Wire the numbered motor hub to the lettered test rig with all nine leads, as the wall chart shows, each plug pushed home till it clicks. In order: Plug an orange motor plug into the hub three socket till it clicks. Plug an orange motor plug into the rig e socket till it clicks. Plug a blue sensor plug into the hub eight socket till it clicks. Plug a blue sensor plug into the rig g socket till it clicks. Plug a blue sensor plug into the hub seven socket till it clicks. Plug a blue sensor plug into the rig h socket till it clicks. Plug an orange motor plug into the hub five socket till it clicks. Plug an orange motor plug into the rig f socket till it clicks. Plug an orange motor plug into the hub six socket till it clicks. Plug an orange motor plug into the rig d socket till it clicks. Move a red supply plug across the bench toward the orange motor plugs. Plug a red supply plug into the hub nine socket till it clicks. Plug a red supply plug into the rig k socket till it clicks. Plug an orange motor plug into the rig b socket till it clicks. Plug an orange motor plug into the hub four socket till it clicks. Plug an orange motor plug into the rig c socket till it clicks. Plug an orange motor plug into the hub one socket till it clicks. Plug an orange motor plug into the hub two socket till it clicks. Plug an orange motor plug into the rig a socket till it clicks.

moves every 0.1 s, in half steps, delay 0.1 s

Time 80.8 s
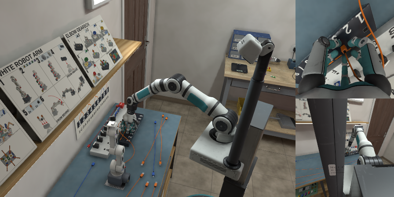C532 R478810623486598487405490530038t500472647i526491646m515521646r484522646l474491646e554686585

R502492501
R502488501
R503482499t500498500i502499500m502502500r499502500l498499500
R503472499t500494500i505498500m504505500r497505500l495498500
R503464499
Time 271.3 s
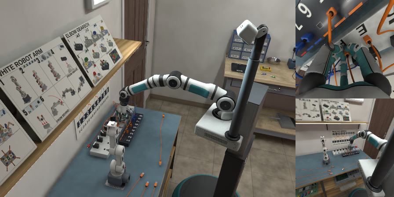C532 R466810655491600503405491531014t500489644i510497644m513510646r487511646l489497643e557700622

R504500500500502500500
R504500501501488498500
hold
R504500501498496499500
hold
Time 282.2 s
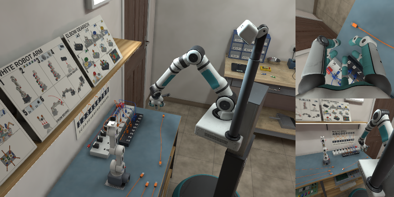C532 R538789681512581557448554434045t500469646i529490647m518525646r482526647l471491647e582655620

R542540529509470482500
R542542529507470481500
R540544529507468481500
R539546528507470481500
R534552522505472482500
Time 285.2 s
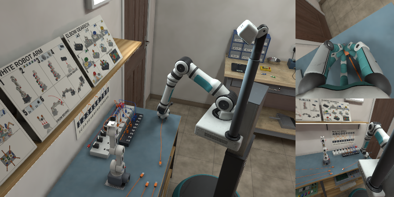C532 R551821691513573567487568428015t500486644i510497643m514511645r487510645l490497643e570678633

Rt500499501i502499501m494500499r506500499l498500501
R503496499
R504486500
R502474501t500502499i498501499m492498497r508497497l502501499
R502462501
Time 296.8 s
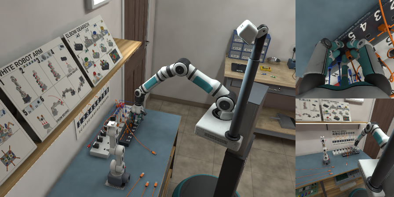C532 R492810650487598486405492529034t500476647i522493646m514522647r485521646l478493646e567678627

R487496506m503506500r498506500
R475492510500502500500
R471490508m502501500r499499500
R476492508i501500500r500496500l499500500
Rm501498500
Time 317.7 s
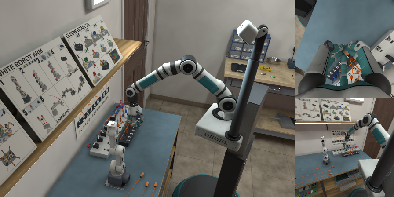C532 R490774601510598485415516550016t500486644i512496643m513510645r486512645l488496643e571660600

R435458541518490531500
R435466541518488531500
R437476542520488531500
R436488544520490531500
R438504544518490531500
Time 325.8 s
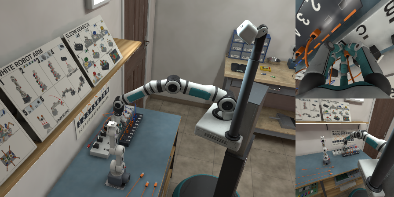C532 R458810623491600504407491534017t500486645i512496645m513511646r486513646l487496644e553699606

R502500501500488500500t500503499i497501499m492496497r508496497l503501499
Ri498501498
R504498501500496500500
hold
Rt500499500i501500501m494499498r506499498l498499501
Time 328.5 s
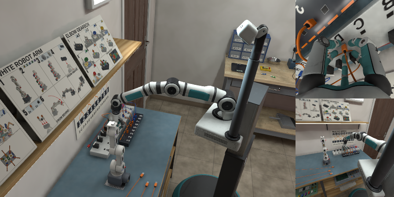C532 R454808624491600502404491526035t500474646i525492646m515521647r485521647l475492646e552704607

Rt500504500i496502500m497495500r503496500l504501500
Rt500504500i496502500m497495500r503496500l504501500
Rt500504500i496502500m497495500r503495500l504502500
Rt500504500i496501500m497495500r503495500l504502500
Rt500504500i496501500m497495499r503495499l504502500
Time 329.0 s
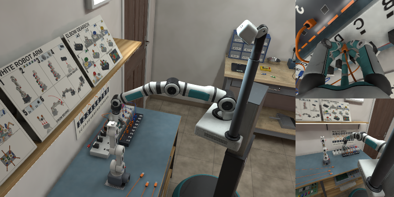C532 R454808624491600502404491526021t500480646i519494646m511514647r489515647l481494647e552704607

Rt500504500i496501500m496495499r503495499l505501500
Rt500504500i495501500m496496500r503496500l505501500
Rt500504500i495501500m497496500r503496500l505501500
Rt500504500i495502500m498497500r503496500l505502500
Rt500499500i500500499m500500499r501500500l505502500
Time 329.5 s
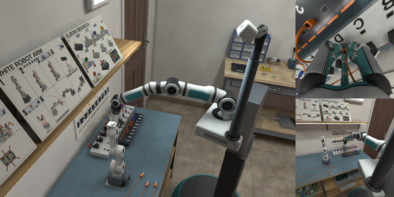C532 R454808624491600502404491526011t500485647i515495647m507510648r492510647l486495647e552704607

Rt500510494i486505491m491487490r509488490l514505491
Rt500520487i472509479m482475478r517476478l527508479
Rt500521486i470509478m481474477r518475477l528509477
Rt500519488i473508481m484478480r515478481l525508481
R504498500i474508481m485479481r515479482
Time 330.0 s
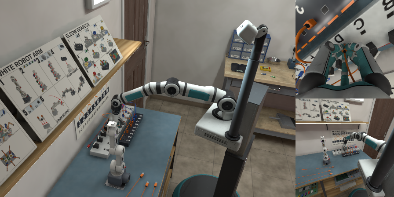C532 R454808624491600502404491526006t500486646i513496646m506508646r494508646l488496646e552705607

Rl525507481
hold
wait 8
R504502500
R504506500i474507481r514479482
R506508500t500520487i472507480m484477480r515478480l527507479
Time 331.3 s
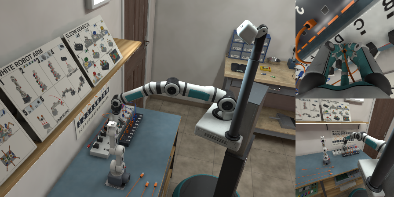C532 R454809624491600502404491526006t500486646i513496646m506508646r494508646l488496646e552704607

R507512498t500522485i469508476m482475476r517475477l530508475
R507514498t500525482i466509472m481472472r519473473l533509471
R509518499t500526481i465510470m480471470r519472471l534509469
R509520499i465509470
R509522499l534508470
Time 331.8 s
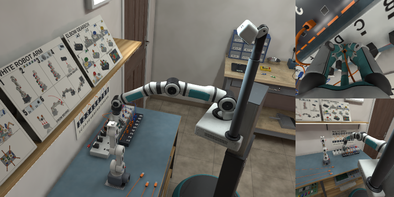C532 R454810624490599502404490526006t500487645i513496646m506508646r495508645l489497646e552705607

R510518497t500525482i466511470m479471469r520472470l533510470
R510518497
hold
hold
R510520497
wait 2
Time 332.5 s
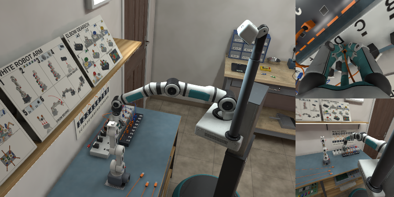C532 R454810624490599502404490526006t500487645i513497645m505508646r495508645l489497645e552705607

R507508498501500498500t500522485i469509475m481474473r518474474l530509474
R504500500500500500500t500509493i484504488m492488487r508488488l514504488
R504498500t500493500i504497499m505506499r495506499l494497499
Rt500487501i512495501m510513501r491513501l487495501
R504494500t500486502i513495502m511514502r490514502l486495502
Rt500491502r492511503
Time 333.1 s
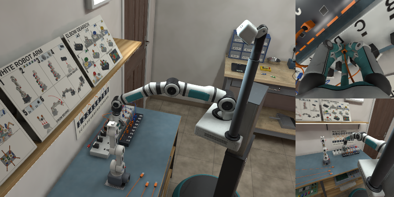C532 R454811624490600502404490526023t500478645i519494645m511515645r489515645l482494645e552704607

Rt500498501i504499501m503504501r497504501l496498501
R504496501
R502494501r500499500l501500500
R502492501m499499500
R504488501
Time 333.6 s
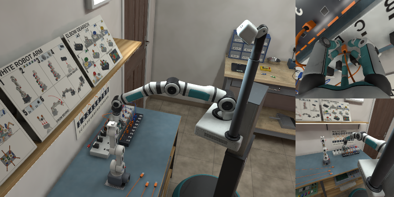C532 R454810624490599502404490526037t500474647i525492647m516522646r484522646l475492646e552704607

R504480501t500498500i501499500m501501500r499501500l498500500
R502470501t500495500i505498500m503504500r497504500l495499500
R504460500t500495500l494498500
R514442497t500496500
R522422493l498499500
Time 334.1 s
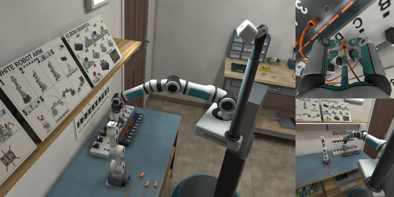C532 R455803624490599502404490526045t500469647i529490647m518525646r482525646l471491646e554696607

R526412493m501501500
R528414494500500500500
R528416494
R526414493
R526414495
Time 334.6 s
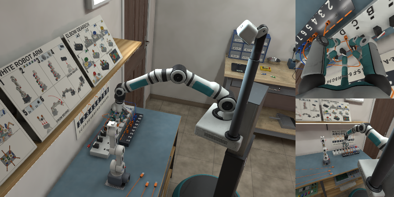C532 R462777622489599503404489526048t500468647i530490647m519526646r481526647l470490646e562675605

R526420495
R519450495490506503500
R510480495481514505500t500502500i498501500m499499500r501499500l501501500
R506494500476518508500t500506500i495502500m497496500r503496500l504502500
R504492500473520509500
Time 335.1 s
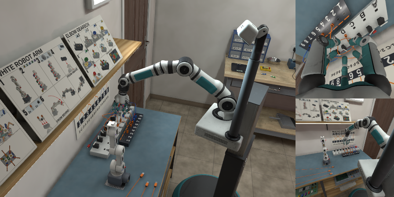C532 R465766620485599492407489535045t500470647i529491647m518525646r482525647l471491646e568666607

R504490500472524511500t500506500i495502500m497496500r503496500l504501500
R502490501472524511500t500506500i495502500m497496500r503496500l505501500
R503492503473524509500t500506500i495501500m497496500r503496500
R502494505475526510500t500506500i495501500m497496500r503496500l505501500
R502496507477524510500t500506500i495501500m497496500r503496500l505502500
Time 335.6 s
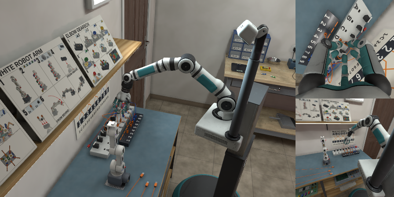C532 R465764620473592473419493558029t500479647i522493647m514519647r486519647l477492647e571663611

R501496509479520509500t500506500i495502500m497496500r503496500l505502500
R501496509485516505500t500506500i495502500m497496500r503496500l505502500
R500494504490512505500t500506500i495502500m497496500r503496500l505502500
Rt500506500i494502500m497496500r503495500l505502500
R504496501t500506500i494502500m497496500r503495500l505502500
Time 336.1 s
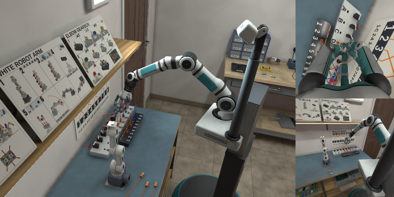C532 R464764621464587466428497569015t500488647i515495647m510514647r490514647l483495647e573662614

Rt500506500i494502500m497495500r504495500l505502500
Rt500506499i493502499m497495499r504495499l506501499
Ri492502500m497495499r504495499l506501499
Ri491502500m496495499r505494501l507502499 B501496500
Rm496494500r505494502 B504489500
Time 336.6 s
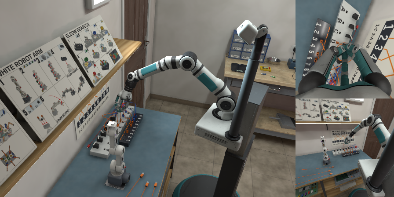C532 R464764622464587466428497569004t500493648i511498650m507510648r494509649l488496648e573662615

Rm495493501r504494500l509503501 B507481500
R504498506t500506497i489502495m495493497r505493495l509503497 B510474500
Rt500507497i487503495m495493494r507491495l509503494 B512466500
Ri488504495 B515460500
Rr506492496 B517454500
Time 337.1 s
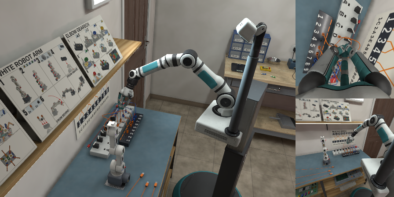C532 R468764636464587466428497569002t500493648i510497652m507509650r495507651l489496650e577662631

Rt500505496i489503495m496494495l508503494 B519449500
Ri490503495l508503495 B521444500
Rm495492495 B522440500
Ri490504495r505492496l509503495 B523437500
B524435499
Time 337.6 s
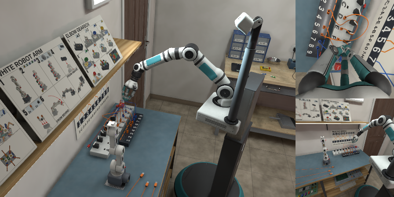C532 R476764670464587466428497569002t500493647i509499651m506510648r495506651l488496649e584662663

Rm494492496 B524434499
Rt500505497i491504496l508503495 B524434500
Rm494492495 B524435500
Rt500504497i492504496r505492496 B523437500
Rm494492495 B522439500
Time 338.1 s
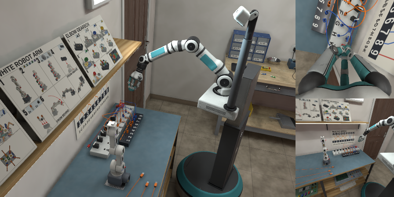C532 R484764708464587466428497569001t500493647i509499651m506510649r495506651l488496649e593662700

Rt500504497i492505496r504492495 B521443500
Ri492505496l508504495 B519447500
Rt500504497 B517452500
Ri493505496r504493496l507504495 B515458500
Rm494491495 B513465500
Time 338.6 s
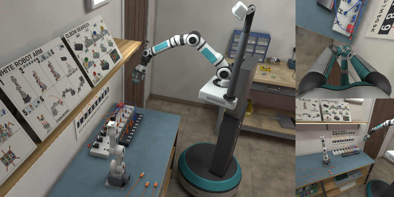C532 R491764737464587466428497569002t500492646i509499651m505510649r495505650l488496648e600662729

Rt500503497 B511472500
Ri494506497m494491495r505493496l507504496 B508479500
Rm493491495 B505487500
Rl506504496 B502494500
Rt500503498r504493496
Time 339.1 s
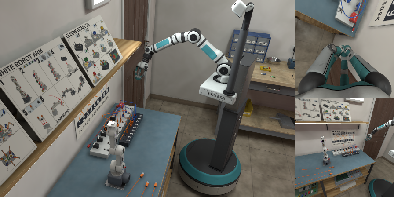C532 R493764747464587466428497569002t500492645i508500651m504511649r494505650l487495648e602662740

hold
Ri495506497
Rl506504496
Rm495491495
Ri495505497r505494496l505504496
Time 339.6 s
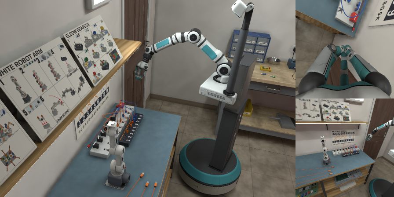C532 R493764747464587466428497569002t500492645i509500651m504511649r494504650l487495648e602662740

hold
Rt500502498m494491494
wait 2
R504504501r504494496l505504496e497510501
R504518501t500495500i502503500m495493499r501498499l495501499e497524501
R502534501t500496500m494492498l498503499e497538501
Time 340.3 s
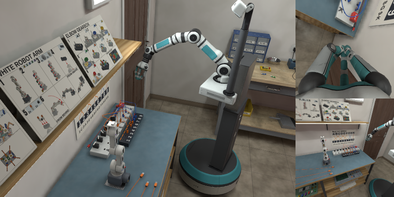C532 R494766747464587466428497569003t500491645i508500651m503511650r494504650l486494647e602664740

R503544499t500496500r501499500l498502500e496546500
R503550499t500497501i502502500l498502500e496548500
R504544501e497546501
R504540501e497544501
R504536501t500497500e498542499
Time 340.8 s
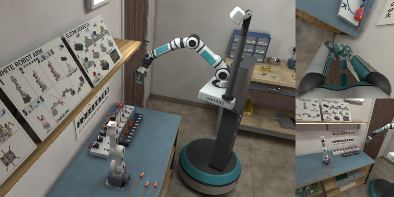C532 R493779747464587466428497569007t500486646i507500650m501511651r492503650l481495647e602676740

R502538501t500496500l500501499e498544499
R502536501r502500499e498544499
R503536499t500497500e498542499
R502528501t500497501i503502500m496492497r502500499l496499500e500538500
R502516501t500507496i489507491m488481489r510489490l508503493e503528499
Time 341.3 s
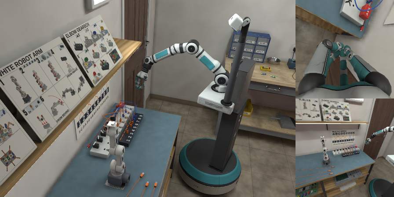C532 R493789747464587466428497569010t500481646i507500650m501511651r491502650l479495647e602687740

R504502501t500518490i474512478m479468476r519477478l522508483
Rt500526483i462515462m473459459r525470464l533511471
Rt500519488i469512471m480464467r519480476l527509479
Rt500514491i481508484m488472479r514489486l519507487
Rt500508495i492504494m496480489r509498495l511503494
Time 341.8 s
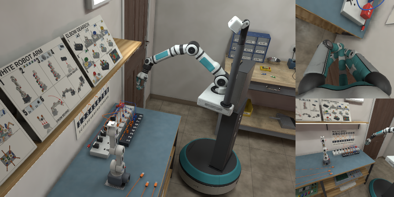C532 R494790747464587466428497569012t500483645i499504644m488507646r495490642l482496643e602688740

Rt500501498i501501500m501488495r503507501l503501499
Rt500498500i506499502m504492498r500511504l498499501
R493502497497502501500r499511504
R477508493495508502500m501491497
R461516489490512503500t500501500i498501499m498490495r500508503l503500499
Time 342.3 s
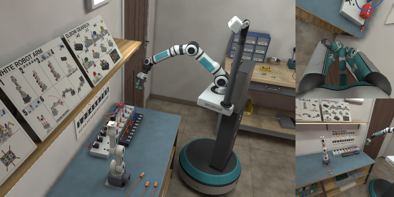C532 R491791746462586466430498571009t500480645i507503648m494509648r495494642l479496645e601690740

R450520485486516503500t500511494i481506488m488476484r510495493l518504490
R441524481481520505500t500521486i467510473m479465469r517484479l531508478
R436528477478524507500t500522485i466511469m478463465r518483477l532509476
R435530475478524507500t500515490i477508480m484470475r512493488l522507484
R434530472478524507500t500509495i488505490m492478485r508501497l514505492
